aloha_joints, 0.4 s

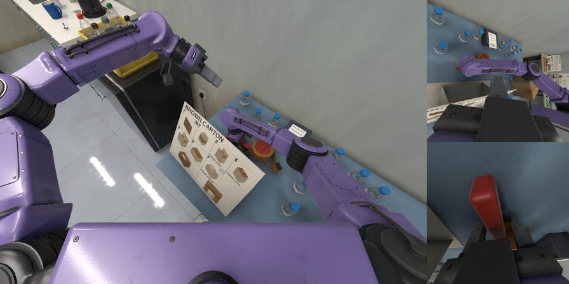R joints 59 11 94 52 -80 -119 27, 512 -155 17, -24 -38 -89, 85 -53 0, 56. L joints 103 32 81 81 -14 -72 9, 544 -11 404, -13 -77 -62, -67 -39 63, 0. Torso joints 839. Base. Head 0 60. Camera 115 0 758, 50 0 -87, 0 -100 0
[1.804, 0.561, 1.405, 1.406, -0.237, -1.257, 0.153, 0.00, 1.029, 0.191, 1.649, 0.906, -1.394, -2.071, 0.468, 0.59, 0.839, 0.000, 0.000, 0.000, 0.000, 1.050]

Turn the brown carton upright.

[1.841, 0.585, 1.365, 1.466, -0.282, -1.193, 0.230, 0.00, 1.058, 0.185, 1.661, 0.924, -1.349, -2.130, 0.511, 0.59, 0.838, 0.000, 0.000, 0.000, 0.000, 1.050]
